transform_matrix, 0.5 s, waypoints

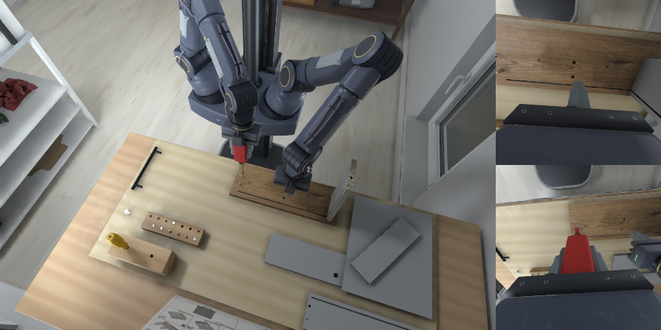R 383 94 208, 13 0 -99, -1 100 0, 42. L 414 273 87, 0 1 -100, 0 100 1, 0. Base. Camera 856 280 988, -48 -17 -86, -30 95 -2
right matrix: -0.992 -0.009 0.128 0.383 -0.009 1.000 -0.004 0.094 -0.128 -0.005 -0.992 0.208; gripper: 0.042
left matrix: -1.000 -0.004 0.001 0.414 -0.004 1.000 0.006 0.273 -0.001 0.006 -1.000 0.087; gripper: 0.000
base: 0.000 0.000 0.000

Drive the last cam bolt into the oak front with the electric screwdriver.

right matrix: -0.992 -0.003 0.128 0.383 -0.004 1.000 -0.004 0.094 -0.128 -0.005 -0.992 0.196; gripper: 0.032
left matrix: -1.000 -0.004 0.001 0.415 -0.004 1.000 0.008 0.273 -0.001 0.008 -1.000 0.087
